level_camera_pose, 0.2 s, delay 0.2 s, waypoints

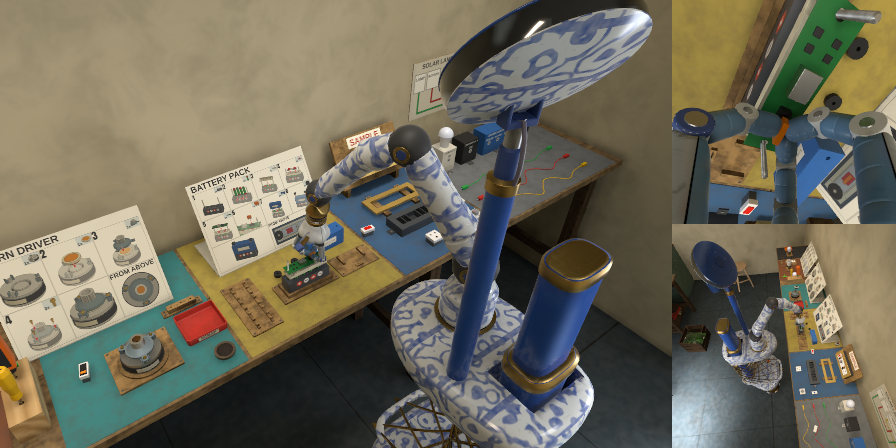R -76 1038 1154, -12 99 9, -54 -14 83, 2, tips 0 -11 131, 6 6 130, -6 6 130. Base. Camera 1138, 0 62 78, 100 0 0
R481759538488599509446486583002t500500500i500500500m500500500 B500500500

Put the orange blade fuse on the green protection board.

R481759539488599509446486583000t500508496i493493494m507494494
